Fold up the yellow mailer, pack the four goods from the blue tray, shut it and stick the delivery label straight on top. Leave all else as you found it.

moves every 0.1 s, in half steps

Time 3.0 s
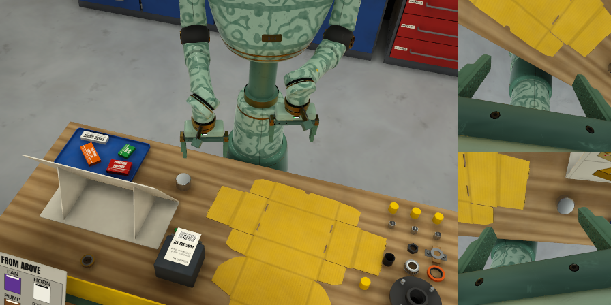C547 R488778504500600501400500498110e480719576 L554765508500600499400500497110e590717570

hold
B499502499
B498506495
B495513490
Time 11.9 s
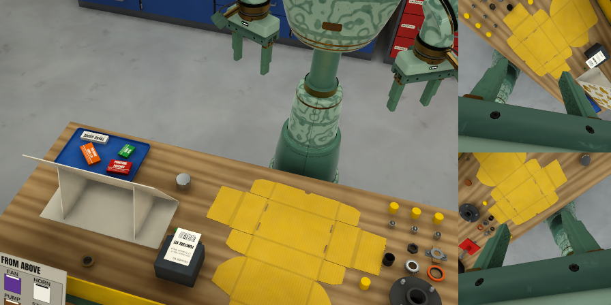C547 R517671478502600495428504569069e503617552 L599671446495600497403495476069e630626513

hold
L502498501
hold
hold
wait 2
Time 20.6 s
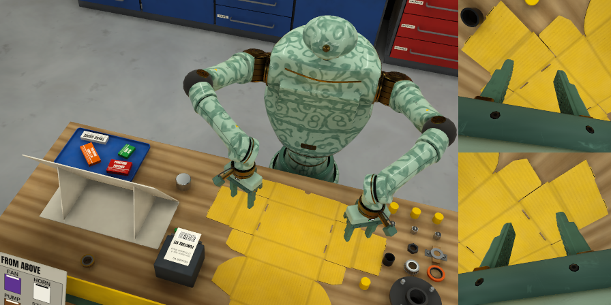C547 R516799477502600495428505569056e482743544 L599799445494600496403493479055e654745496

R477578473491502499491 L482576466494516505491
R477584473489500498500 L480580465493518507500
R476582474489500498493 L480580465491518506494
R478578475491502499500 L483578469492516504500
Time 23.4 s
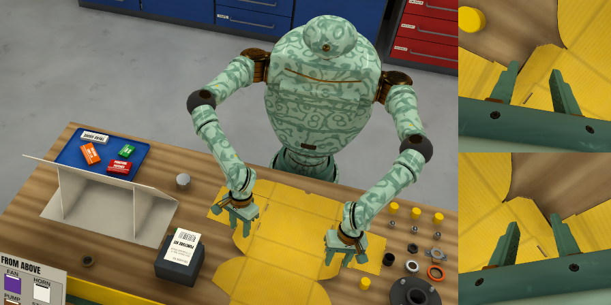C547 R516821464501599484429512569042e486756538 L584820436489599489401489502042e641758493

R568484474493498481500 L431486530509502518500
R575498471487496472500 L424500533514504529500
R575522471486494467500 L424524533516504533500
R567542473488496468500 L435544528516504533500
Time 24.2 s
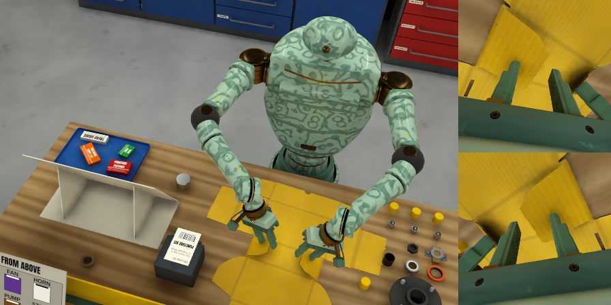C547 R537828456533590473434543562040e488770535 L563827445458591504409458502040e639770492

R501522503498500496500 L502524501
R497506501500500500500 L504506498
R488476504503500507500 L511478495497498493500
R480450508506502516500 L521452490494496484500
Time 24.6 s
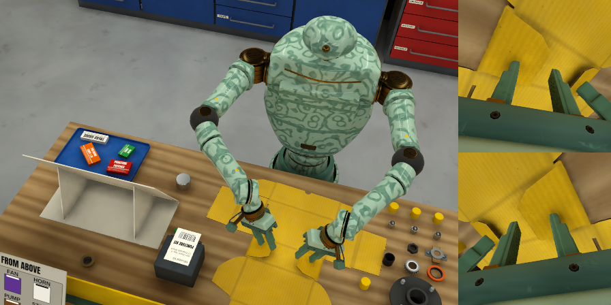C547 R536829456532591473434542563040e487770536 L564828444458591504409458502040e639771492

R470428519509502523500 L533428491491498477500
R465422530512502525500 L548420494489498473500
R455438552515500525500 L569436506492500473500
R451462576515496520500 L589460519497504476500
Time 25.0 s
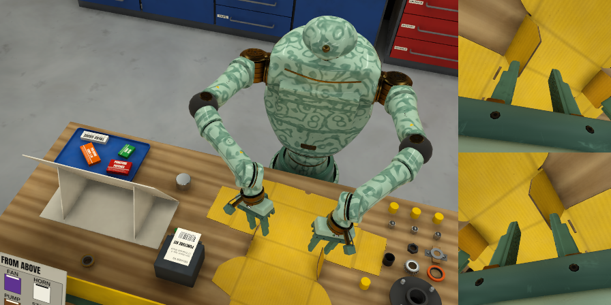C547 R528814463516597480429525566040e486756538 L575813443475597497403475503040e643757493

R458478590513496516500 L593478534499506480500
R467486598512496515500 L592486546498504482500
R485492601509498511500 L582492561499500487500
R499498601505502506500 L572498573498498492500
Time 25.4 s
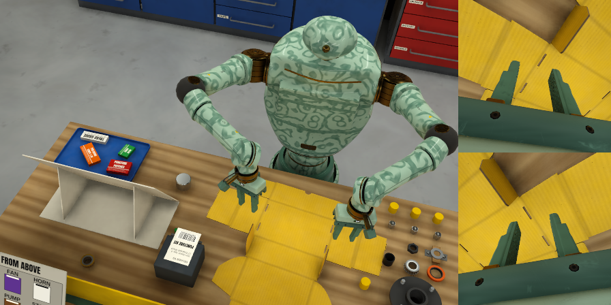C547 R522811480507599487426514565040e476749548 L591810451486599495401486506040e660750495

R512502600501504503500 L563502579498498496500
R519504597499504502500 L555504583498496499500
R523504598499504502500 L553504586499496502500
R523504595497504501500 L552504584499496502500
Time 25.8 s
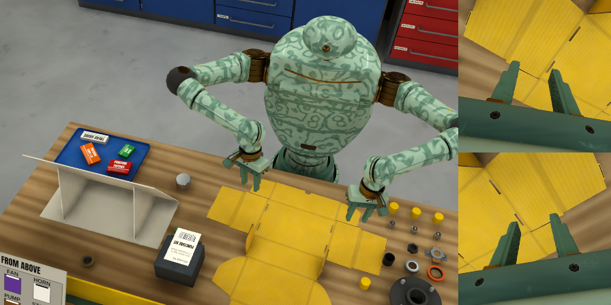C547 R525812503504599486427513567040e468748558 L605811470487599492401488503040e679749502

R520504581497504501500 L544504571499496502500
R515504563499504502500 L531502555
R508504534 L517502531500498500500
hold
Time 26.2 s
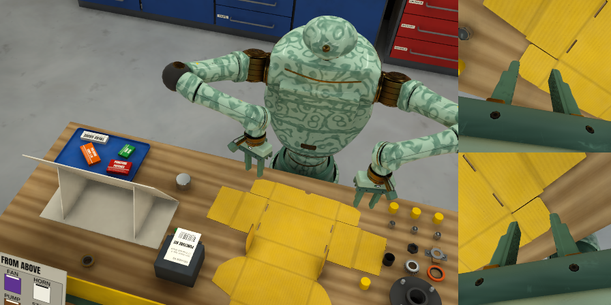C547 R528813516503599483429514569040e465748562 L613811481487599490401487501040e689750507

R501500503
hold
hold
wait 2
R501498503
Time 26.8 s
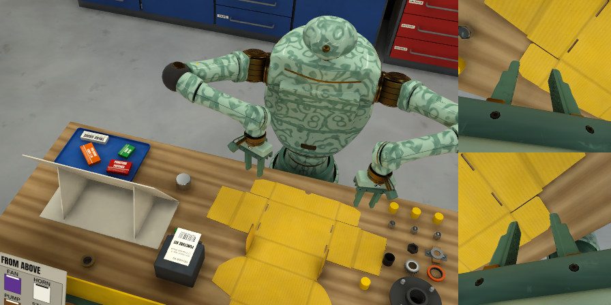C547 R528813516503599484429513569040e465748562 L613811481487599490401487501040e689750507

hold
hold
hold
R493510500500498500500 L500528500
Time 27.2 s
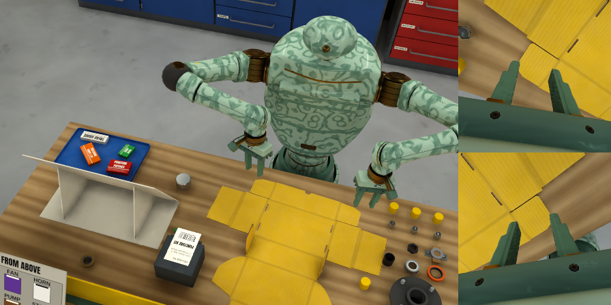C547 R528813517503599484429513569040e465748562 L613812481487599490401487501040e689750507

R486520500500496500500 L500556500
R477528499500494500500 L499572502500502500500
R472532498500492500500 L499576502
R470534499500492500500 L499566502
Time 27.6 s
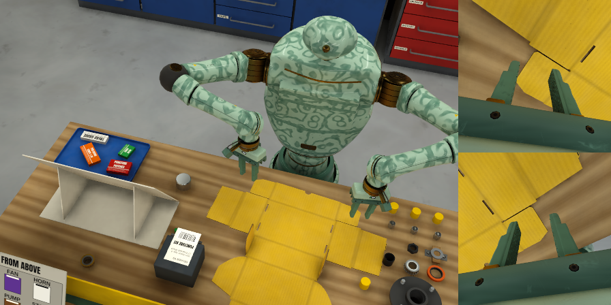C547 R523819516504599484425513565040e462751565 L612828481487599490401487502040e688757505

R468536498500492500500 L498550503
R470536499500492500500 L494532505
R474536499500494500500 L487518508
R484530499500496500500 L485506512500498500500
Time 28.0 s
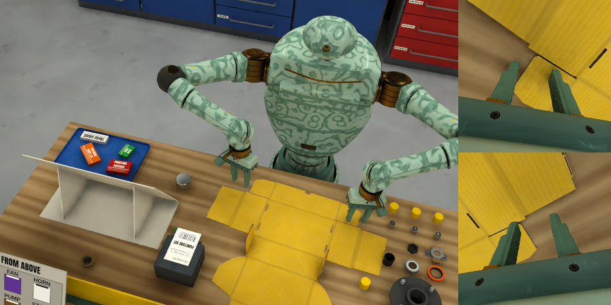C547 R517826516505599485422513562040e459756568 L611834482487599490401487502041e686760503

R493526500 L482506516502494501500
R497522501498498499500 L478506521502492501500
R498518499 L478506526502492501500
R500518500 L478504526501492503500
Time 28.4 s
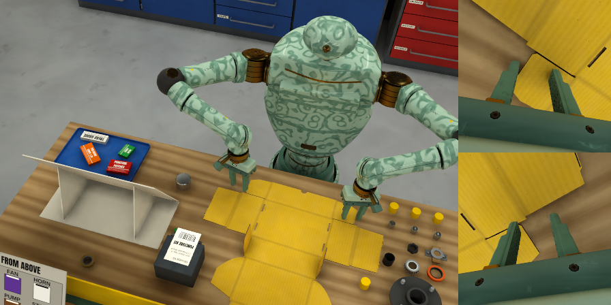C547 R516832515505599484421514560040e459759569 L607834485489599489401488497041e682760501

R502518501 L480504525502492504500
R503516499 L480506525502492504500
R502514501 L481506524501492503500
R501508503 L485506519502494501500
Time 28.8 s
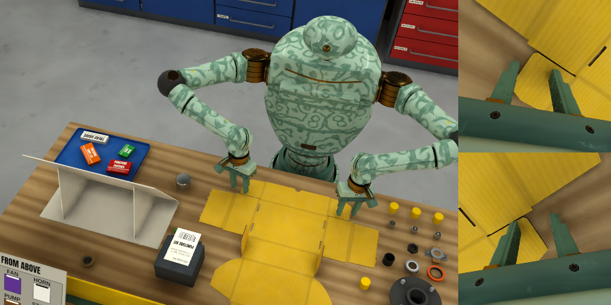C547 R517835515505599484421514560040e459760568 L604834489489599488401488492041e680760500

hold
hold
hold
R509508501500502500500
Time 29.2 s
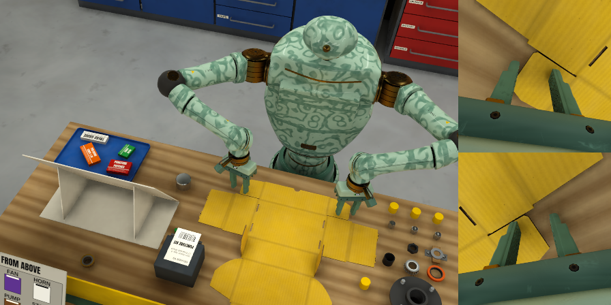C547 R517835515504599484421513560041e459760567 L604834489489599488401488491041e679760499

R517508500e511496481 L492504504
R524508500499502497500 L491506503
R528508497 L490506500
R528508497501504496500
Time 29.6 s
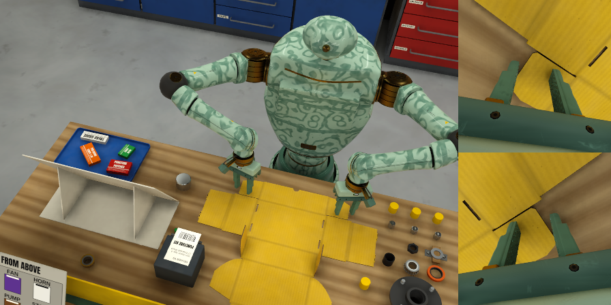C547 R520835515502599484422512561041e462759563 L603834489490599489401489491042e678761499

R527508496 L488506499
hold
R518506498 L491504499
R517498500 L491496499
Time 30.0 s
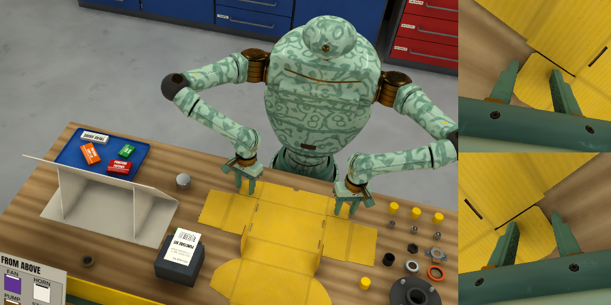C547 R521835515501599486422510562043e463758561 L603834489491599489401490491043e677760499

R517488500 L490486500e503490502
R515476496 L486476503
R515470496496502492507 L484470506
R519470493 L481468507501500506507
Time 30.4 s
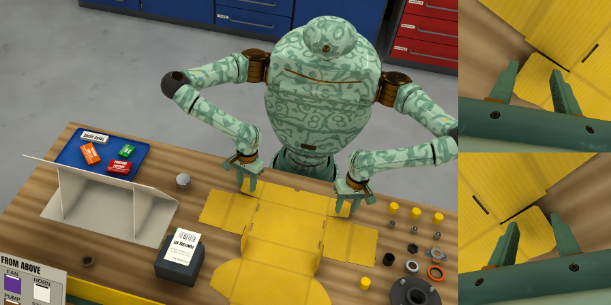C547 R522830515502599485423511562043e463757562 L603829489491599489401490491043e677757499

R523472494 L477470509
R527470492 L472470510
R534470489 L466472511
R545470487497500493500 L455472513502500508500
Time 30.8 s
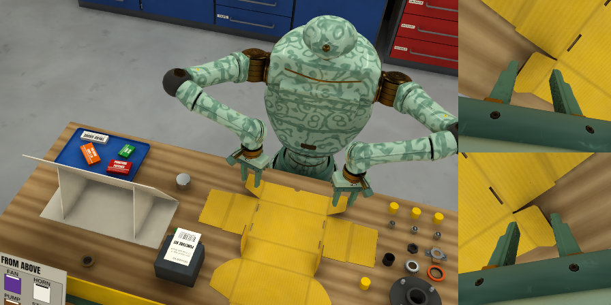C547 R526822513502599485423511562043e465753560 L598821490491599489401490491043e674753499

R556474482497500491500 L444474515502500511500
R568486478495498479500 L432486519504500522500
R576500477490496469500 L423500520508502532500
R576522477488496465500 L424522519510504536510
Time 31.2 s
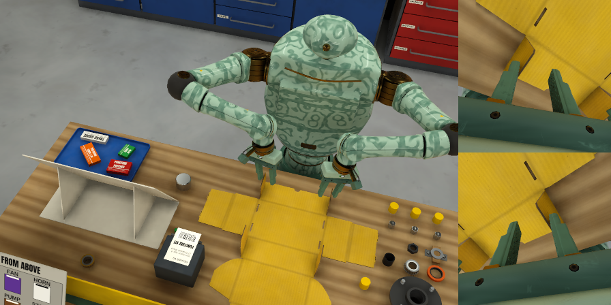C547 R540816509516597480424525560039e469752555 L584815495476597493403475492042e669753497

R568542478489496466500 L433542517510506536500
R545558484493496471500 L456562511510504528491
R525552488491496477500 L473556504506502523500
R512540501494498484500 L491540506502502516500
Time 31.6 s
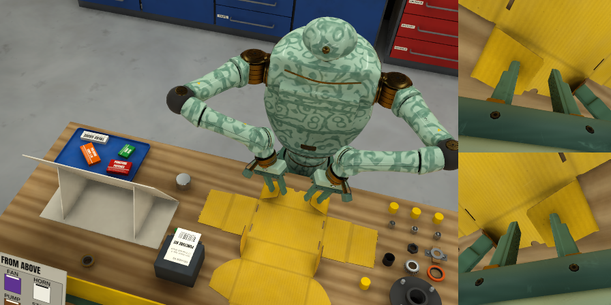C547 R549827506534591476428541556040e468764553 L575826496459591499409459492040e669766495

R504534505497498491500 L498534506500502510500
R499524502498500496500 L502524501
R497504501 L504506498500500500500
R489474505502502508500 L512474496497498493500
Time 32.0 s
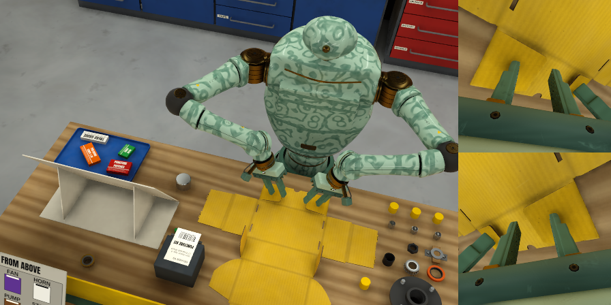C547 R549830506537590475430544556040e466768555 L576829497456590500410457493040e671770496

R478448507505502518500 L522446493494498484500
R464428507508502524500 L533428486492498476500
R449422507513502528506 L545422477494498469506
R428438499516498526500 L559438460499502470500
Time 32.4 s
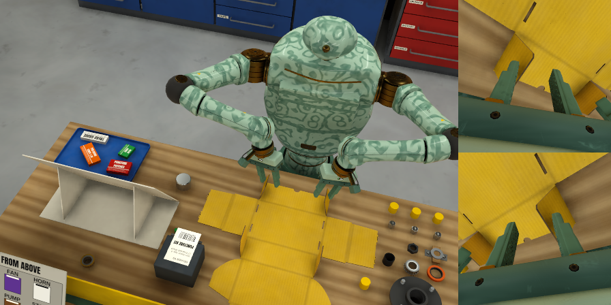C547 R539815508519596481424527559046e468755555 L584814493474596495404474493046e670756497

R409458491519496522507 L571458442503506471511
R399476485518496520500 L576476431505504475500
R397488481516496516510 L575486428506502477510
R398498476512500511500 L572498426504500483500
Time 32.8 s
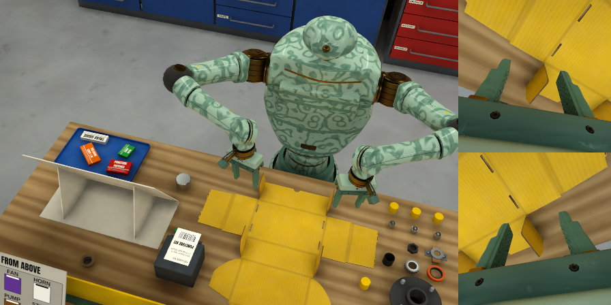C547 R518811504508599494420510559064e466749560 L600810478490600499401490495063e674749499

R398508472509504508510 L568508421503498488511
R404516471505506506500 L566516421501496491500
R406518470505506503507 L562518423502494494506
R419516477505506503500 L553516437501494496500
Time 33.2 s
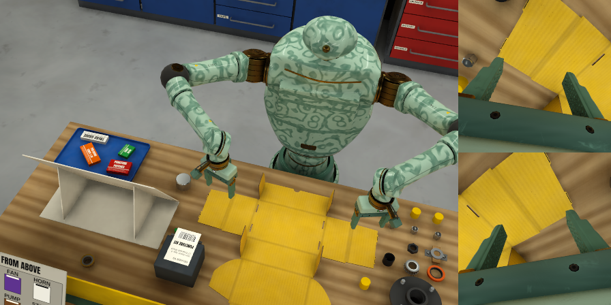C547 R498814498505600498422505563081e463750563 L614813461495600501401496491080e676750500

R437512482 L541512450499496497500
R463506490501502503500 L525506471
hold
hold
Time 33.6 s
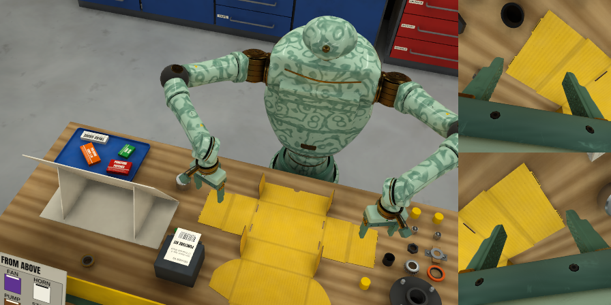C547 R491816496504600499423504564081e463751564 L618814456496600501401496490080e676751500

L500500500
L500500500
hold
hold
R503530499493500503500e496510502 L496528502493502503500
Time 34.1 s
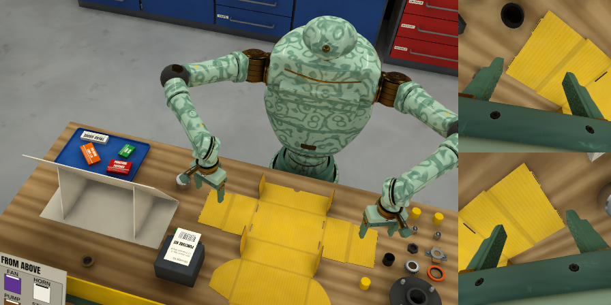C547 R491816496503600498423504564081e463751563 L618815456496600500401496490080e676751500

R504560501485498504500e489526509 L492560502488504504500
R504570501486498503500e488530511 L492572502486502503500
R504566501489500502500e493530503 L493566503488502504500
R506558502 L495558504
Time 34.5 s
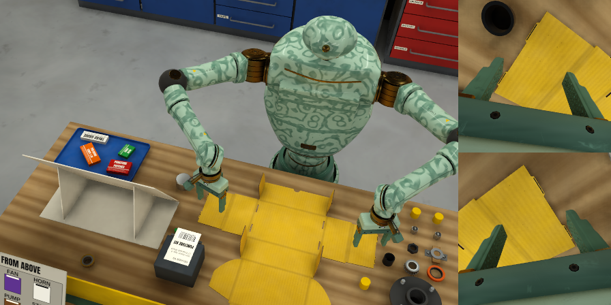C547 R492831496501599490422507563081e461757565 L616830456494599492401493492080e678758499

R506546499 L496546502
R509526497 L491526503
R514508497 L486508507
R519508496 L480506508
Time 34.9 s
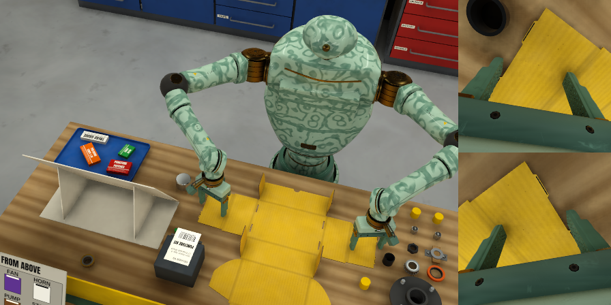C547 R494835495499599490422506563082e462759563 L614834457495599491400494493081e677761498

R522506496 L478506507
R519506496498500496500 L484504506
R517504497
R517496497 L486494507
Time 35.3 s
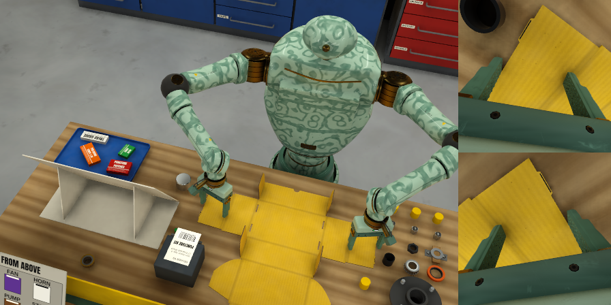C547 R494835495497599490422504562084e463759561 L614834457496599491400496493083e675761498

R517486497 L486486507
R517476497497502493506 L484476506501500506507
R518472498 L483470508501498506500
R519472496 L480470508
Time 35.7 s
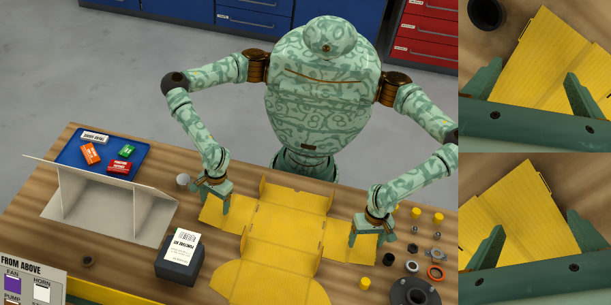C547 R495831495498599490422504562083e463757562 L613829457497599490400496493083e675759498

R522472496 L477472509
R526470494 L474472509
R529470493 L471472511
R534470492 L465472512
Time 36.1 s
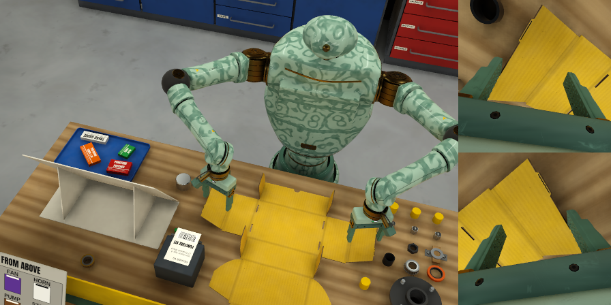C547 R498824494497599490422504562082e464754561 L611823458497599490400496493083e674755498

R541470489 L461472515
R549472488 L453472516
R553474485 L444472518
R551470486 L448470516
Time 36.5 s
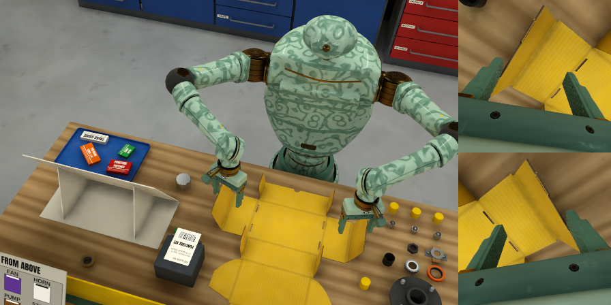C547 R507816491498599490422505562080e468750557 L602815461496600491400495493081e669751497

R533468491499502494510 L466468511
R483476508 L518476495499500504510
R435490524498500499490 L567490483
R424502526 L578502478500500500495
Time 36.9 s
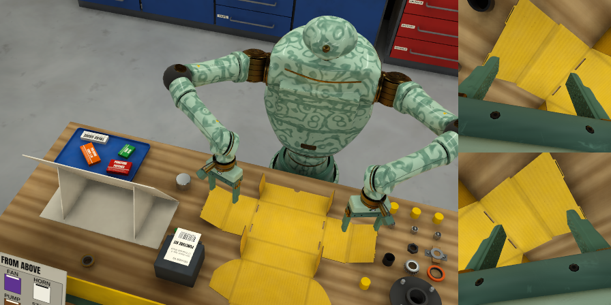C547 R500813493500599489422507562080e466749560 L608812459493599491401493493090e672750499

R436508519 L564508481
R463508511 L535506488
L512502496
R499500502500500500500 L502498501500500500500
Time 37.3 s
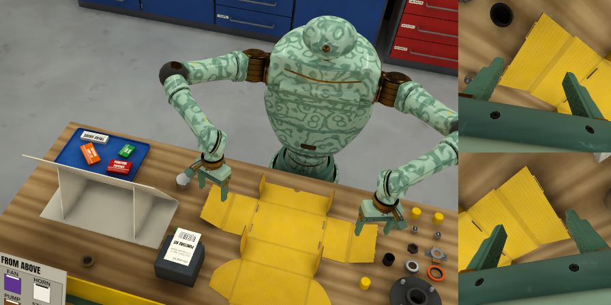C547 R494814495500599489422507562080e462750566 L614813457494599491401493493080e678751501

hold
hold
hold
R499522502493496496497 L504522501498504506497
R497546505488494492495 L507544500494508513495
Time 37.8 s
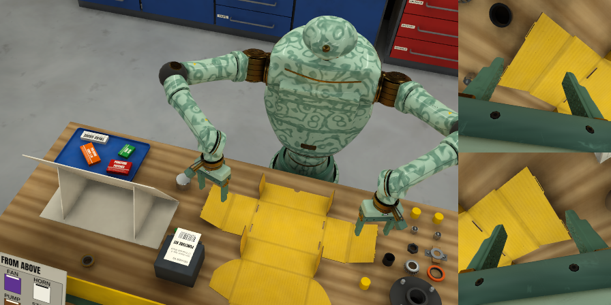C547 R494816495502599487422509561077e461752567 L615814457492599491401491494077e679752501

R497562505488494492500 L507560500493510514500
R498566503489494495500 L503564502495508511500
R499560502 L501560503498504506500
R503546499497498498492 L496546499498502503493
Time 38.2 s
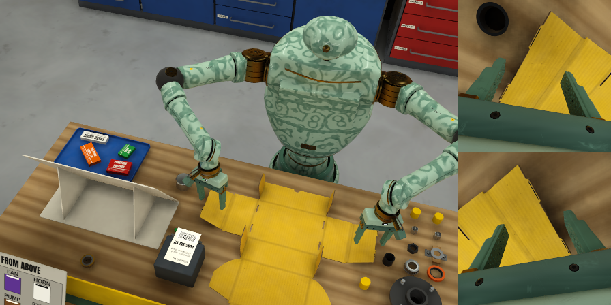C547 R493829496506598481420517557075e458760570 L616828457484598488401484500075e684760502

R511520488498498499500 L485520494499502502500
R517494478499494502480 L474496492498506499479
R520472485499488504500 L474474499498512496500
R532466492499480504481 L469468513497520498481
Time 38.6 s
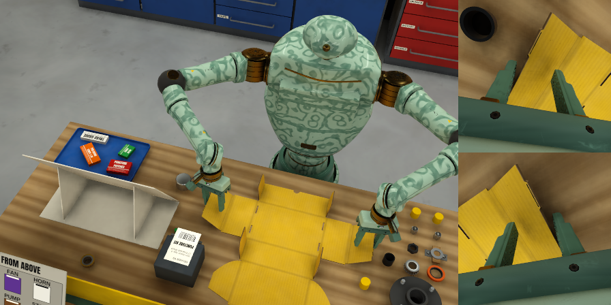C547 R496829493506598480417516553048e460759567 L612827456484598487401485505048e680760500

R529468496499478504500 L474470514497522498500e489476498
R533470498498476506489 L473472518495522497489e483474496
R529474500498478506500 L474476516496520495500
R524482500499484504500 L482482512498516496500
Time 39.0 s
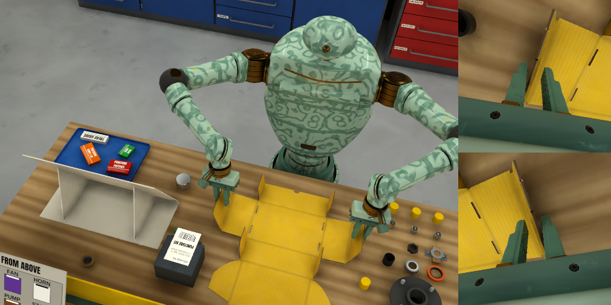C547 R502823492505598480408512538020e462755564 L606821459485598487403488521020e677755499

R516492498499492502500 L490492508
hold
R502498501500500500500
R499498502500500500480 L499498502500500500480
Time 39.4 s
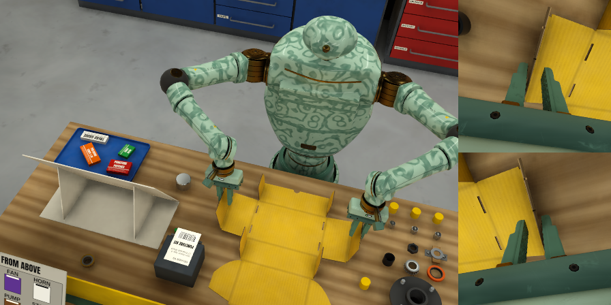C547 R504822492505598480407512534020e463755563 L605821460485598487404489525020e676755499

hold
hold
R500500500
L503500499500498500500
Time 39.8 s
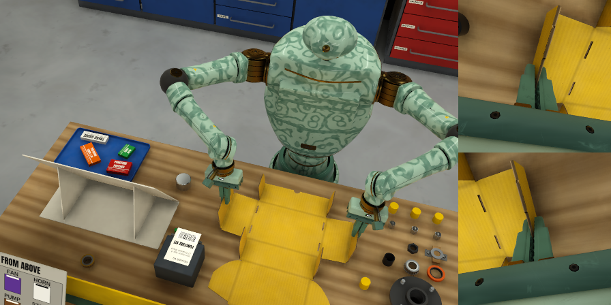C547 R504822492506598480406512533003e463755563 L604820460485598487404488526003e676755499

hold
hold
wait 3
L501500498
hold
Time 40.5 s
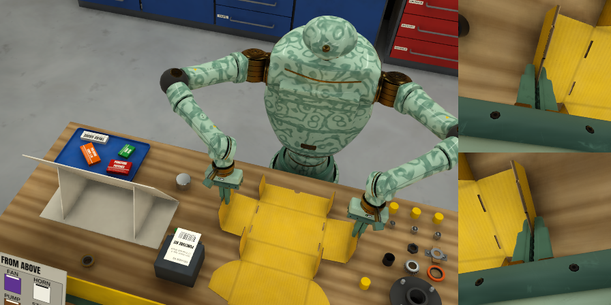C547 R504822492506598480406512533003e462755563 L605821459484598487405488527003e676755499

hold
hold
R506478499 L494478501498492499500
R512456496 L488456504
R519446496 L479446505500492500500
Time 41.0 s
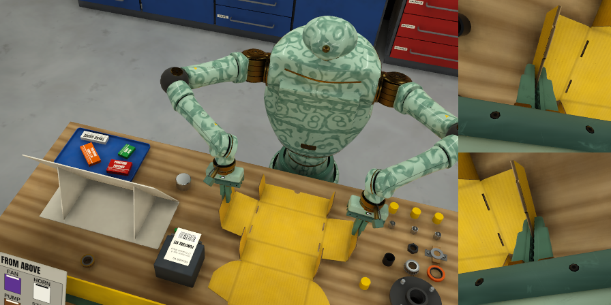C547 R505817491505598480406512533003e463752563 L604816460485598487404489526003e675752499

R525448495 L474448509500494500500
R532452492 L467450509
R538456490 L462454510
R542462488e526474476 L457462514
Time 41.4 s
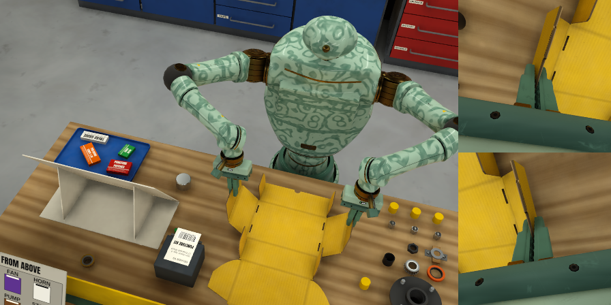C547 R511807490505598480406511533003e467747559 L597806462486598487404490525003e670747499

R546470485e530472474 L452468513
R548476487e529482471 L451476515
R545482487501502498533 L457484514501496503532
R534488489 L464488510
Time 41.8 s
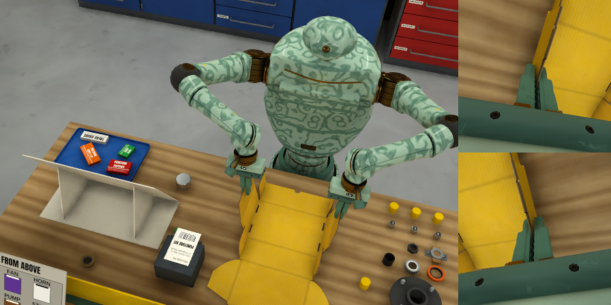C547 R520802487505598481406511533002e473743553 L588801464486598487404490525003e662744497

R523490494 L477490506499496502500
R511466498498502499500 L489474502
R506442509497500501500 L494456501500500500516
R516458540492498509500 L479468510502502497500
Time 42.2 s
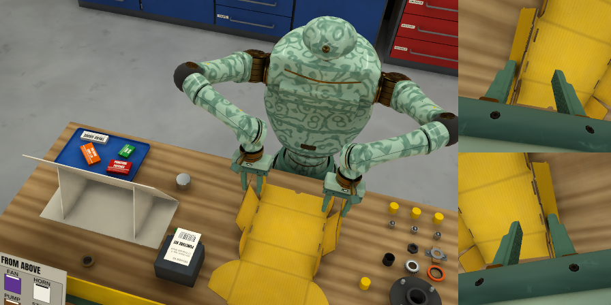C547 R524795486505598480407511534036e475739553 L584795465486598487403489524051e659741498

R529494571486496517504 L459498518507502493519
R532522585484496520500 L447530522510504490500
R533538587483496518500 L444552522511504488519
R531550586484496513500 L444562522511504488500
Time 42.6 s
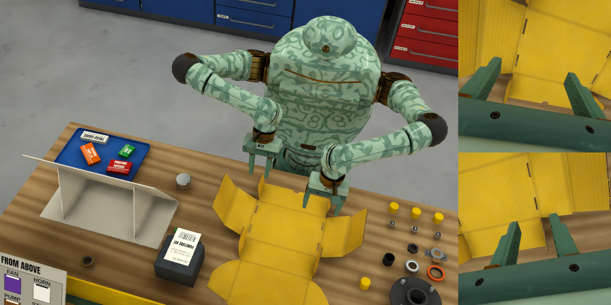C547 R531798503492595469405503531040e474735557 L573800469493600494403495525089e645742496

R529556582487498508500 L444560522508504488511
R523552569489500505500 L453548519506504492500
R518542551493500503500 L465536515504504493500
R511524529496500502500 L483520508
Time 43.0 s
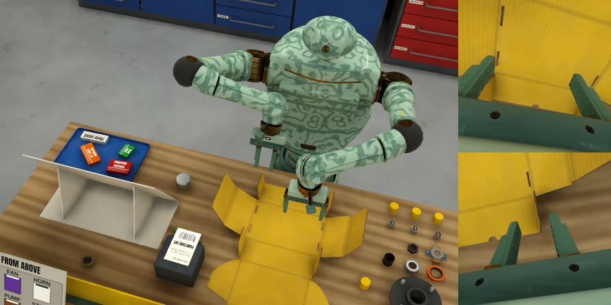C547 R535808516488591460405500530040e475737554 L564811473500600499404500528100e631748496

L493504503
hold
hold
R500514500 L500528500
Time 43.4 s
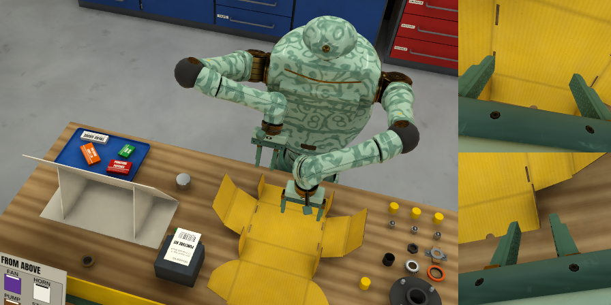C547 R536810519487591459405500530040e476737554 L562812473501600500404501528100e630748496

R500528500500500500497 L499556502502502501500
R500538500 L497576501502504501500
R500540500 L496580502501504503500
R500540500 L498566503
